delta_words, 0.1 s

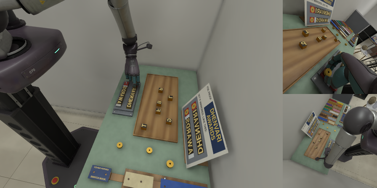R -26 558 611, 0 100 -1, 14 -1 -99, 22, tips 14 27 124, 24 64 125, 6 65 125, -10 42 56, -22 42 51. Base. Camera 610, 1 73 68, 100 -1 0

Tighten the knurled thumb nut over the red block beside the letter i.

R right 0 ccw 9 open 6t500497500i499503500m500503500r500499500l500500500 B500500500
